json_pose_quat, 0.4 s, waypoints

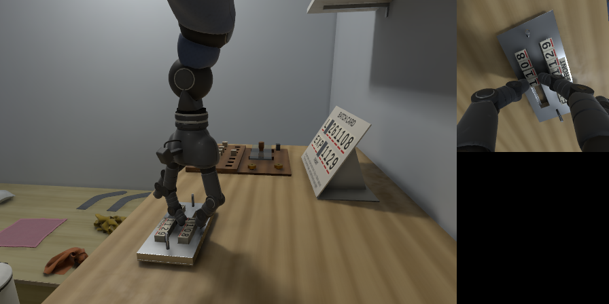R 201 -679 845, -1 3 -100, 40 91 2, 63, tips 0 -17 177, 15 18 178, -15 118 160. Base. Camera -299 -848 1122, 94 18 -27, 19 -98 -1
{"arm": {"position": [0.201, -0.679, 0.845], "rotation": [0.006, -0.207, -0.978, -0.012], "gripper": 0.063, "thumb": [0.000, -0.017, 0.177], "index": [0.015, 0.018, 0.178], "middle": [-0.015, 0.118, 0.160]}, "base": [0.000, 0.000, 0.000]}

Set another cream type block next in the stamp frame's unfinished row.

{"arm": {"position": [0.200, -0.679, 0.846], "thumb": [0.000, -0.024, 0.177], "index": [0.015, 0.020, 0.178], "middle": [-0.015, 0.119, 0.160]}}
